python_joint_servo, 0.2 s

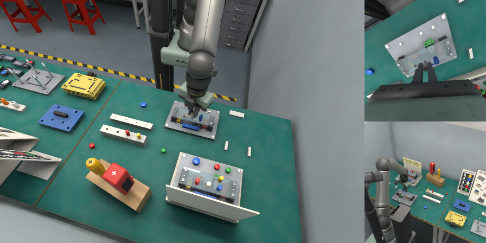R joints 67 28 -13 115 10 38 25, 143 -447 907, 0 0 -100, 94 -35 0, 11. Torso joints 520. Base. Camera 184 -849 1440, -11 55 -83, 97 26 4
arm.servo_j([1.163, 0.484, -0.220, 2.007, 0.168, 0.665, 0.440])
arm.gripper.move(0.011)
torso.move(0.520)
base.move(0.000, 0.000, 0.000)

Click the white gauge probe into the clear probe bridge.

arm.servo_j([1.168, 0.509, -0.214, 2.012, 0.178, 0.634, 0.431])
arm.gripper.move(0.000)
